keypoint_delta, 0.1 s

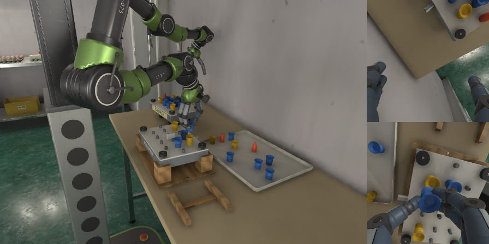R 29 359 846, -4 100 -6, -72 -7 -69, 14, tips 0 -16 143, 12 15 146, -12 14 146. L 61 294 1528, 0 100 0, -98 -1 18, 126, tips 0 75 145, 12 -74 147, -12 -74 147. Base. Camera 535, 0 38 92, 100 -1 0

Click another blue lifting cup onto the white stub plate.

R439519509487500494514502506t500528485i500475488m500477489 L500500500 B500500500
